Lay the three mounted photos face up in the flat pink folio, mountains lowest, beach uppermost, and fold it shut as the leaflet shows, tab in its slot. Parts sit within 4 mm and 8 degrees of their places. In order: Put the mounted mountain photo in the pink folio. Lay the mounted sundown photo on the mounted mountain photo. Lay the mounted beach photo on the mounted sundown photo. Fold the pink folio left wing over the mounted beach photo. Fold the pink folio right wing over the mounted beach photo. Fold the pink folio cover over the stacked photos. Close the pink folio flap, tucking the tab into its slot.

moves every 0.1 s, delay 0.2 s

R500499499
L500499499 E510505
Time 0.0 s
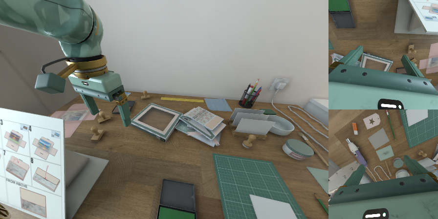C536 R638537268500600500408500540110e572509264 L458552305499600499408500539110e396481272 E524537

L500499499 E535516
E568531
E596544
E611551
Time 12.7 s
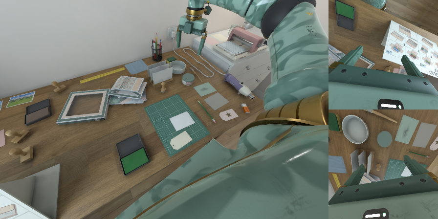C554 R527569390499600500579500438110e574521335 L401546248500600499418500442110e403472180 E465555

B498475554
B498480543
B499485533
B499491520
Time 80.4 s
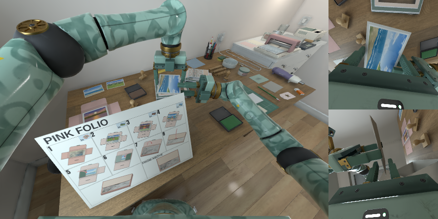C549 R511571338400500509500600500028e597586270 L503572346500600501600500493096e445520301 E500550

R530497490498501486500 L464504501500479500500
R532497486496502478500 L451507501500471500500e455492497
R532496482495502472500 L442508501500467500500e451491494
R533495481495502469500 L440508500499465500500e451494490
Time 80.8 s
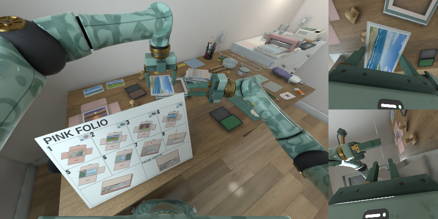C549 R523570335402516511516599497028e605582266 L490574346500600501598500518096e436519302 E500550

R535495481494503467500 L438509501499464500500e453495487
R537495480494503467500 L437509501500464500500
R538496479494502467500 L439509501500464500500
R540496478494502467500 L440509501499465500500
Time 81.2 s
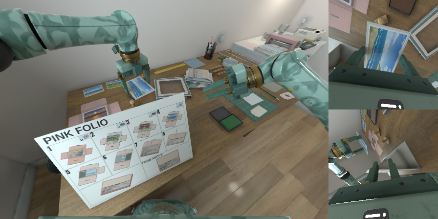C549 R538568326420560511558580487028e620561264 L464578347500600501575499566096e414516297 E500550

R543497477494502467500 L441515500499466500500
R544499476494502467500e504467499 L445520498500468500500e471504485
R544499477494502468500 L448526497500470500500e475508486
R540497478495502470500 L450531496500472500500e476513486
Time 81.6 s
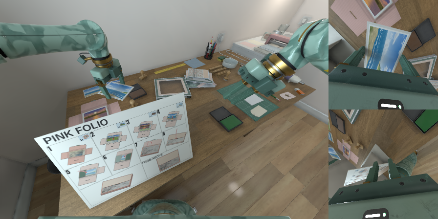C549 R556568317458591507588542479028e625545263 L438584347500600500530499595096e397517290 E500550

R530498484496502477500 L451534495500473501500e479514487
R520498490497501485500 L451533495500473501500e482513488
R510499494498500492500 L454531495500474500500e483519489
L457529496500476500500e485521489
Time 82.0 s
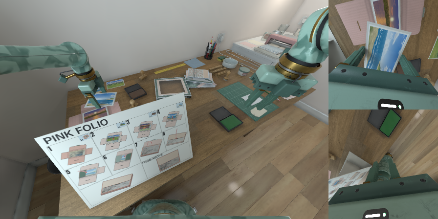C549 R571567308496600502596505473028e626535262 L416598345500600500486500599096e387522284 E500550

L468522497500482500500e490516492
L480514497500488500500
L490506499
hold
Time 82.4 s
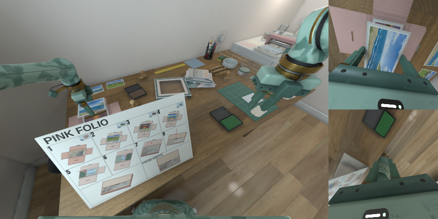C549 R573567308500600501596500473028e626533263 L400610344501600500455501589096e381530279 E500550

L500499499500500501500
hold
hold
L500508500
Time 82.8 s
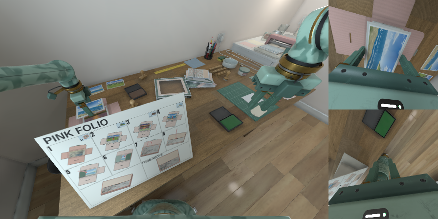C549 R573567308500600501596500473028e626533263 L398611344500600500452500588096e380531279 E500550

L500517500
L500524499
L500526499
L500520499
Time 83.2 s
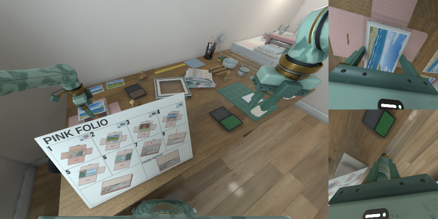C549 R573567308500600501596500473028e626533263 L398615344500600500453500588096e380533280 E500550

L499512499
L499506499
L500503499501501500506
hold
